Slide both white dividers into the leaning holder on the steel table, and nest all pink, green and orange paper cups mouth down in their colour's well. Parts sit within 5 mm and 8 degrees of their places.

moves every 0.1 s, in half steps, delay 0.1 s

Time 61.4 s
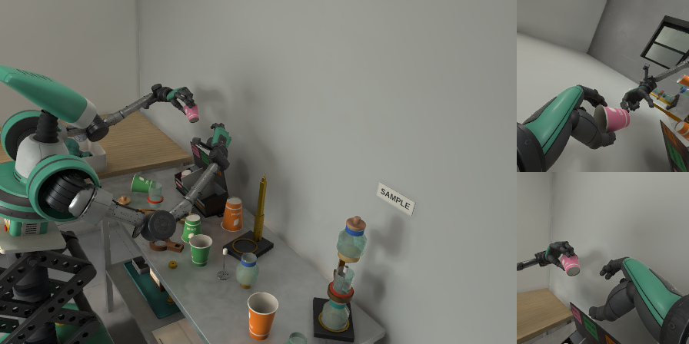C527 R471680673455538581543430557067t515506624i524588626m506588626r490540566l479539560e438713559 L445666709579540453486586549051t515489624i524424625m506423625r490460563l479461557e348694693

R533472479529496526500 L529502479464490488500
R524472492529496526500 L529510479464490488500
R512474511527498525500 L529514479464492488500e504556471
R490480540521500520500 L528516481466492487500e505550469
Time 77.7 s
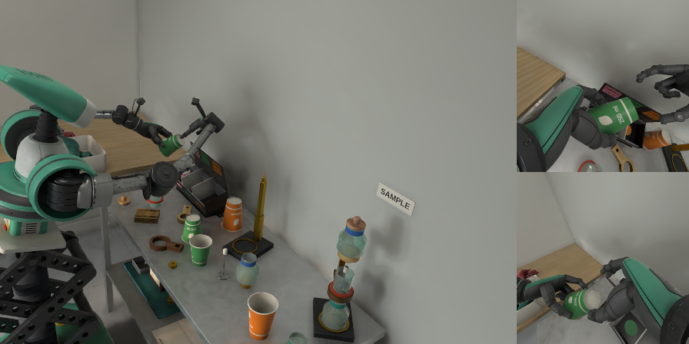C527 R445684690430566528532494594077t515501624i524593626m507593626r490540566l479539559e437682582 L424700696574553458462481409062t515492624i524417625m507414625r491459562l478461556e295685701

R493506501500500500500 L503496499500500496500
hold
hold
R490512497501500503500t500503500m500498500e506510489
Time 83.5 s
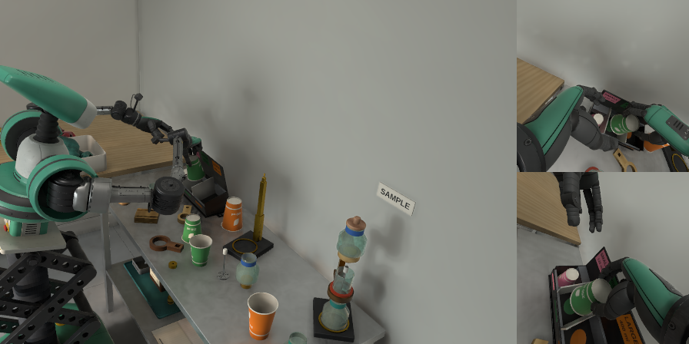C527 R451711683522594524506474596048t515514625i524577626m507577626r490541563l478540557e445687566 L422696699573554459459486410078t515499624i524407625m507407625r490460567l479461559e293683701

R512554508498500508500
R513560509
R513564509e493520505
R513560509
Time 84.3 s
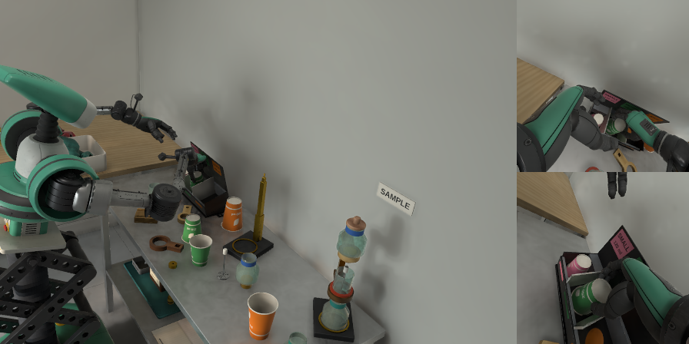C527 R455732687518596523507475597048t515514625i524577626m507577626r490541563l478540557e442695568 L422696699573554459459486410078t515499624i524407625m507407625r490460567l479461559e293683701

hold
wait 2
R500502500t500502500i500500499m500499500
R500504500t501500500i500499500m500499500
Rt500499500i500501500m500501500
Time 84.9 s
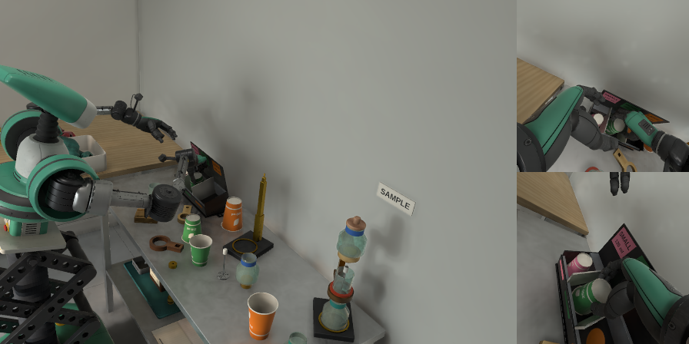C527 R456733687518596523507475597048t515514625i524577625m507577626r490541563l478540557e442696568 L422696699573554459459486410078t515499624i524407625m507407625r490460567l479461559e293683701

R500496500t500498500i500502501m500502500
R496478498t499497500i500503500m500503500
R491458495t500497500i500504500m500503500
R490454493t500495500i500508500m500507500r500500501l500500501
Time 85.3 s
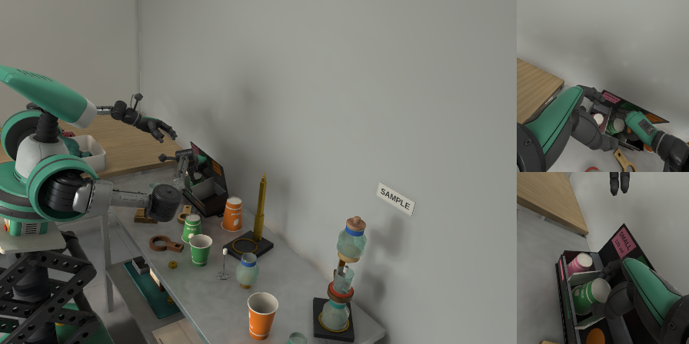C527 R455730686518596523507475597053t515512625i524579626m507580626r490541563l478540557e443695567 L422696699573554459459486410078t515499624i524407625m507407625r490460567l479461559e293683701

R490460493t500497500i500506500r500500502
R496478495l500499502
Rr500500502l500500501
Rr500499501l501500501
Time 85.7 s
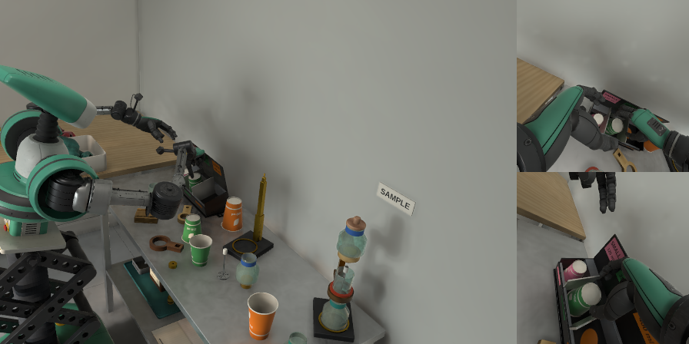C527 R453724685518596523507475597063t515508625i524586626m507586626r490541564l478540558e444693567 L422696699573554459459487410078t515499624i524407625m507407625r490460567l479461559e293683701

Rr500499501l501500501
R498494499 L501500494502502501500
R494470495 L511504474506504505500
R493442487e509472491 L524510449513508509500
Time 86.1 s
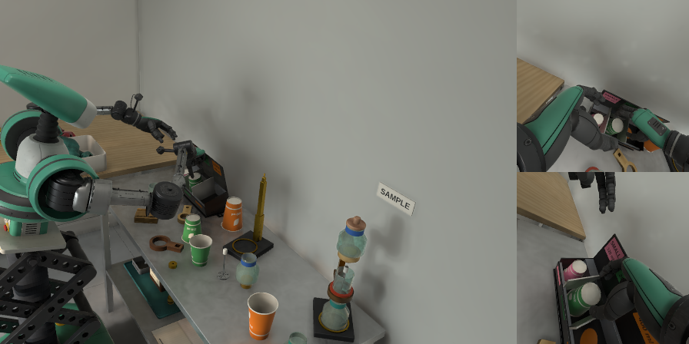C527 R454724685518596523507475597063t515508625i524586626m507586626r490540566l479539559e444693567 L422696699573555458459487410078t515499624i524407625m507407625r490460567l479461559e293683701

R501420471500502500500e516462479 L534516425520512513500
R516414456e517464466 L542520411523514516500
R539426442502504501500e518472453 L546520402525516517500m500501500
R560444432504506502500 L546520402525516517500
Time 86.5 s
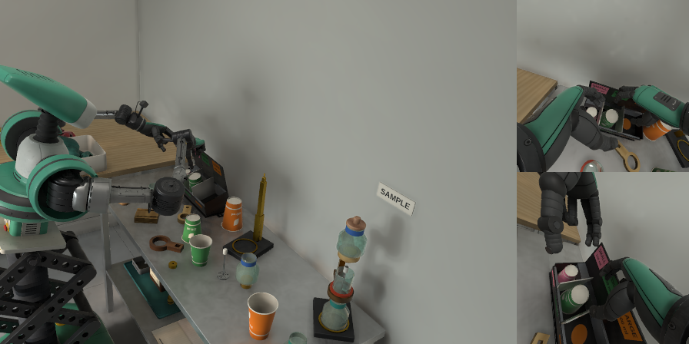C527 R455707678519595523509475596063t515508625i524586626m507586626r490540566l479539559e447685560 L430701683562568461451495413078t515499624i524407625m507407625r490460567l479461559e311688703

R573462425504508502500 L544522401525516517500
R575474424504508502500 L544522401525516517500e610502483
R578482423504508502500 L546522402527518518500e612494475
R580488424504508502500 L546522402527518518500e611490463
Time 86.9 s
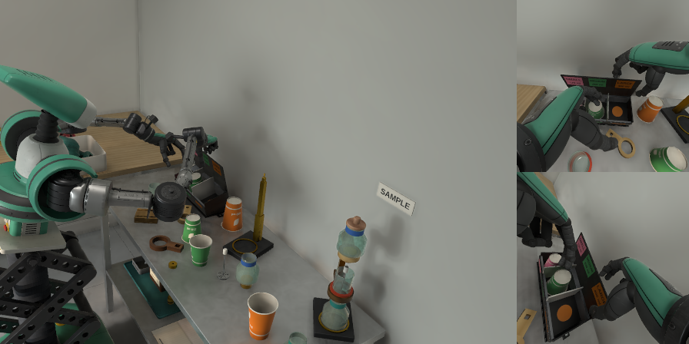C527 R471699663519595525514472595063t515508625i524586626m507586626r490540566l479539559e450684546 L440706662548582468441503419077t515499624i524407625m507407625r490460567l479461559e334689700

R581494422504510502500 L544522401525516517500e610488453
R580498424502510501500 L544520401525516517500e605486444
R574502430502508501500 L544522401525516517500e601484435
R565500439504506502500 L544522401525516517500e596482428
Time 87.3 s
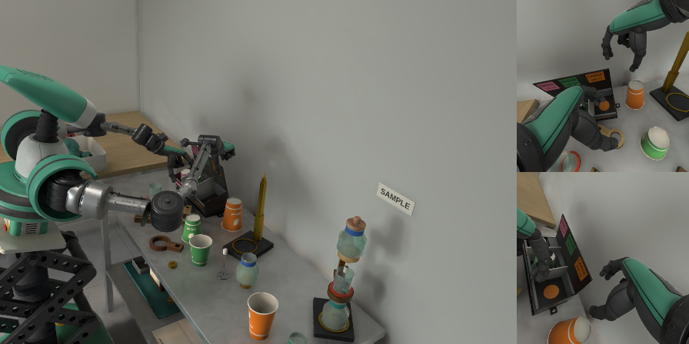C527 R486698649519595526520470593063t515508625i524586626m507586626r490540566l479539559e450684537 L448711644534591478432508427077t515499624i524407625m507407625r490460567l479461559e352687692

R551504450502506501500 L543530403524516515500e586484421
R536504465 L540538410522514514500e574492419
R520498483501502498500 L531550432517512511500e550502434
R505500494 L519566456510508507500e530518455
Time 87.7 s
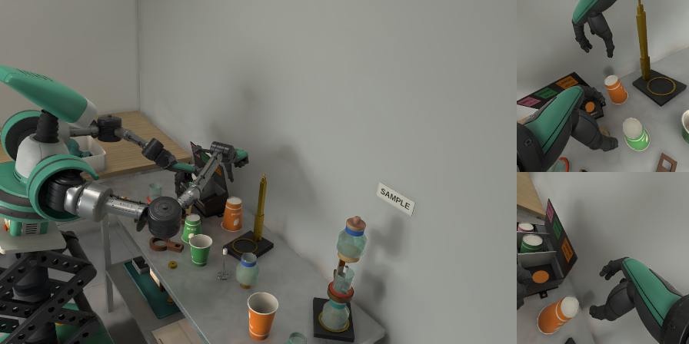C527 R497698638520594527524469592063t515508625i524586626m507586626r490540566l479539559e449685530 L458717625521597492423511437077t515499624i524407625m507407625r490460567l479461559e371683676

L508560480
R498500504500500500500 L501546494
R499498502 L500524500500500500500
hold
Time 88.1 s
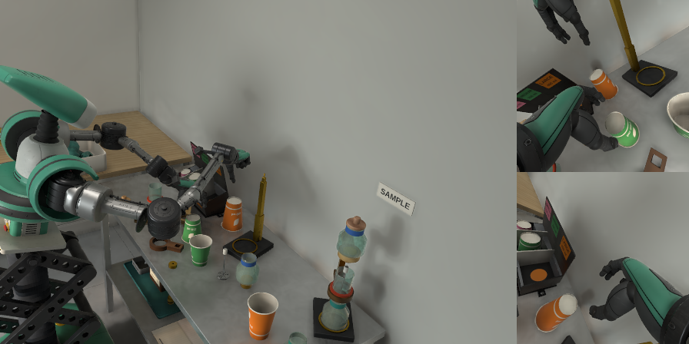C527 R498699638520594527524468592063t515508625i524586626m507586626r490540566l479539559e449685530 L460730619517598496421511440077t515499624i524407625m507407625r490460567l479461559e374688670

L498500499
hold
hold
hold
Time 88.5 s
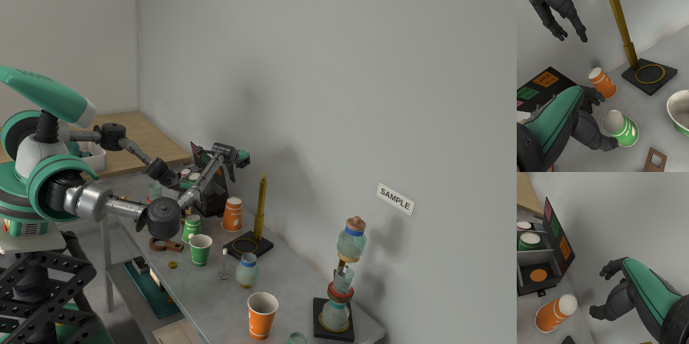C527 R498699637520594527524468592063t515508625i524586626m507586626r490540566l479539559e449685530 L460731619517599496421511440077t515499624i524407625m507407625r490460567l479461559e374688670

L503518495t500494500i500506500m500506500
L506536492499500497500t500488500i500512500m500511500
L504542493t500488500i500513500m500512500
L502534496t500489500i500511500m500511500
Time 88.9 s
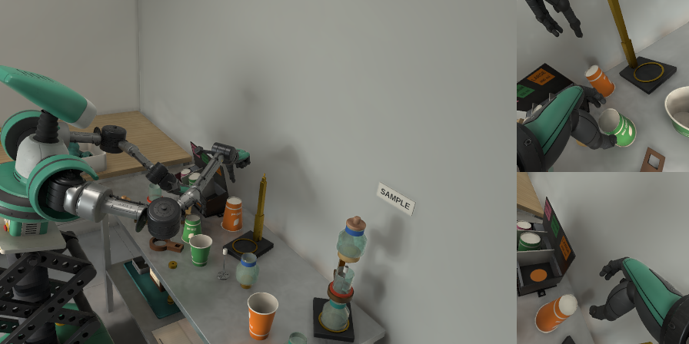C527 R498699637520594527524468592063t515508625i524586626m507586626r490540566l479539559e449685530 L461737618518598496421511440057t515490624i524418625m507417625r490460567l479461559e375691668

L500520500t500498500i500501500m500501500r500500498
Lt500499500i499500500m499500500r500500497l500500499
L498502499t500498500i499501500m500501500l500500498
Lr500499498
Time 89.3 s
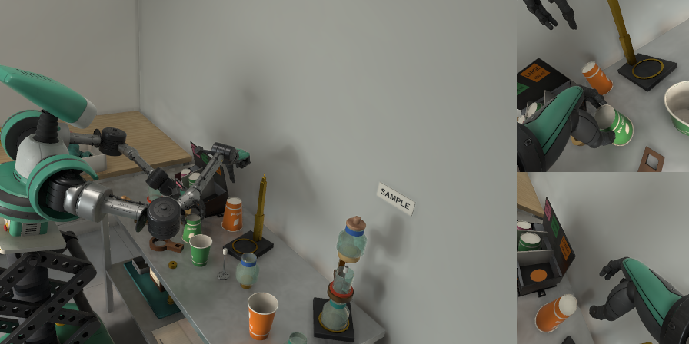C527 R498699638520594527524468592063t515508625i524586626m507586626r490540566l479539559e449685530 L461739618518598496421512440051t515487624i523420625m506420625r490460564l478461558e374693668

Li500502500r500499498
Lt500497500l501500499
R500500496t500497500i500503500m500503500 L500494500
R501500476492494498500t500491500i500509500m500509500 L499472502e504480502
R503502452485486494500t500486500i500513500m500514500 L499446506500498500500
R494506425481480493500t500486499i500513499m500513499 L492426525501494498500
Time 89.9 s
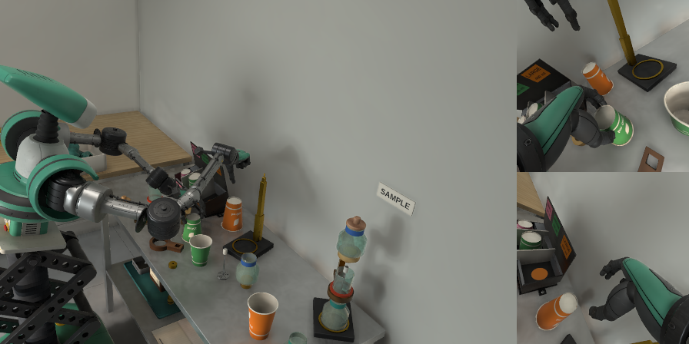C527 R499699634520595524521472594075t515502625i524592626m507592626r490540566l479539559e449684527 L461736618518598496421512440051t515486625i524421625m507421625r490459563l479461557e375689669

R481518407479478493500 L482422547503488495500
R467526402480480494500 L475436570505484491500e472472546
R458532408482484495500i500501500 L469454585505480491500e463478553
R449536412484486496500 L467462593503478490500e459486553
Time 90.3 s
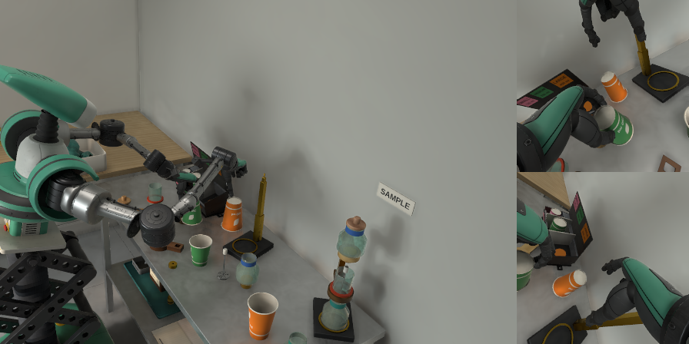C527 R494703615523596514506484598096t515491624i524602625m507602625r490540566l479539559e444684512 L457721629523597500428517433050t515486625i524421625m507421625r490459563l479461557e369684678

R442540416486488497500 L467466593503476490500e455490551
R439540419488488498500 L467468593506476489500e453488548
R436542419489490499500 L467468593506478489500e450488544
R437546422489490499500 L467468593506478489500e449490541
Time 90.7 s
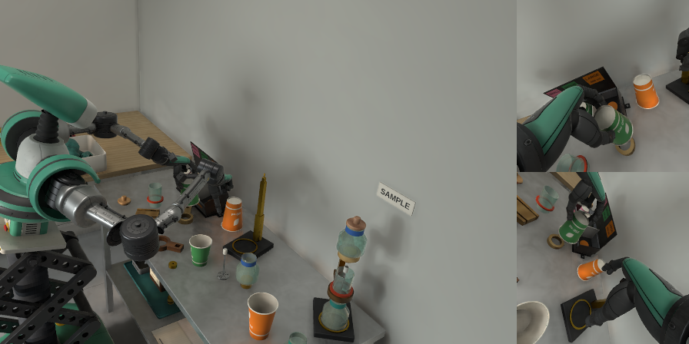C527 R484710599525596508498492600096t515491624i524603625m507602625r490540566l479539559e437682499 L451715647529595506440523423050t515486625i524421625m507421625r490459563l479461557e361682686

R440554428489492499500 L467468593503476490500e449490537
R456566446493494501500 L471470595503478490500e452492531
R473572466496496500500 L480474595505480491500t500497500i500502500m499502500e454492528
R487566482 L503490585504484493500e471498517
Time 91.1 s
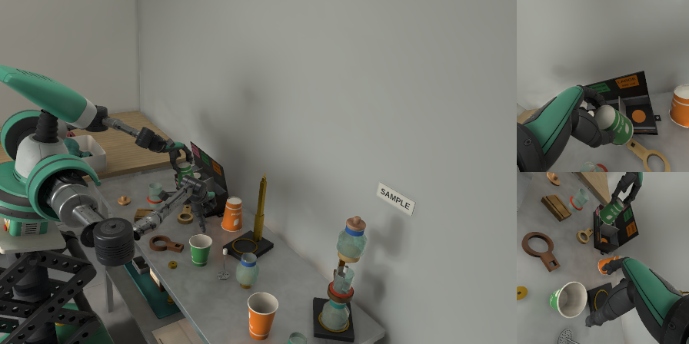C527 R473722584527596503492499600096t515491624i524602625m507602625r490540566l479539559e426676485 L444708667535593513455529415050t515486625i524421625m507421625r490459563l479461557e350680694

R495548493 L526504572503488495500e491502504
R498526499499500502500 L534512551e504504497
R500510500 L532512530501498498500
L518508514
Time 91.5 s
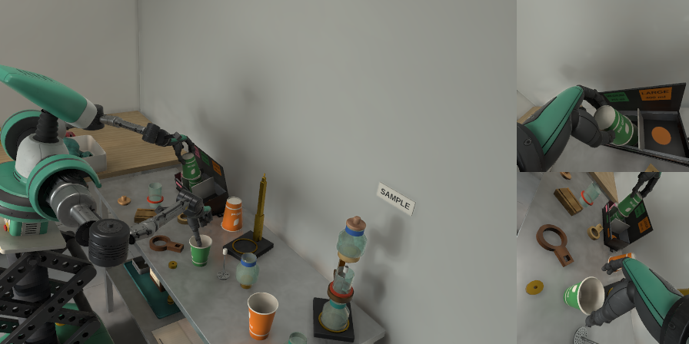C527 R471732582526597502491500600096t515491624i524602625m507602625r490540566l479539559e424676484 L448708684537591518464532412049t515486625i524422625m506422626r490459563l479461557e347680696

hold
hold
hold
hold
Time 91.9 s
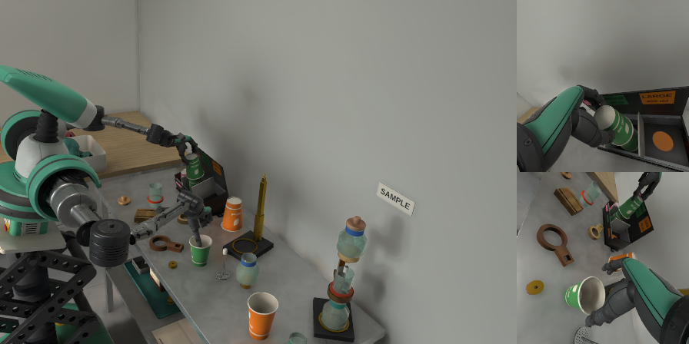C527 R471733582526597502491500600096t515491624i524602625m507602625r490540566l479539559e424676484 L449709685538591519464533413049t515486625i524422625m506422626r490459563l479461557e347681696

R501518494t500504500i500496500m500496500 L504520500499500497500
R502538488500498500500t500506502i500497501m500498501r500500499 L508542502497500496500
R503544490t500503500i500498500m500497500r500501500 L511558506
R502536496t500501500i500499500r500500501 L513560509e502522496
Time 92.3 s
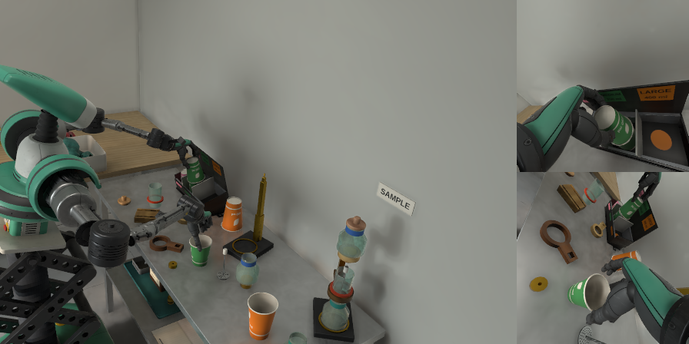C527 R472739580526597502490500600090t515495625i524600626m507600625r490540566l479539559e424676484 L451716685539590517465532412049t515486625i524422625m506422626r490459563l479461557e347685695

R500520500r500500501 L513562509501500498500e505520496
L512558508e505520494
R498500499 L510546507
L506532505
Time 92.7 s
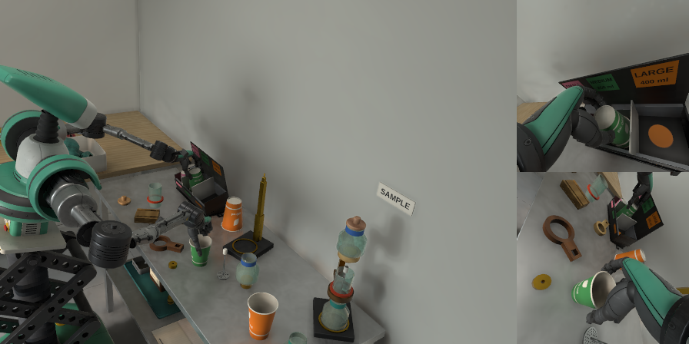C527 R472741580526597502490500600089t515495624i524598625m507599625r490540566l479539559e424677484 L454728687540590518465533412049t515486625i524422625m506422626r490459563l479461557e348689694

L504518502
hold
L500500500
hold
Rt500503500i500498500m500497500
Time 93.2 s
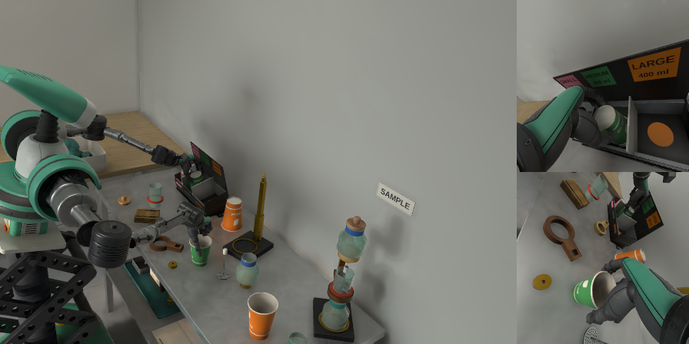C527 R472741580526597502490500600088t515495624i524598625m507598625r490540566l479539559e424677484 L454731688540590518465533412049t515486625i524422625m506422626r490459563l479461557e348690694

Rt500508500i500492500m500491500 L500502500t500499500i500501500m500501500
Rt500512500i500488500m500487500 Lt500501500i500499500m500499500
Rt500512500i500489500m500488500 L500502500t500501500i500498500m500498500
Rt500502500i500499500m500499500r500500499 L500496500t500502500i500497500m500497500
Rt500501500i500503500r500500498l500500499 L495478497t500503500i500497500m500497500
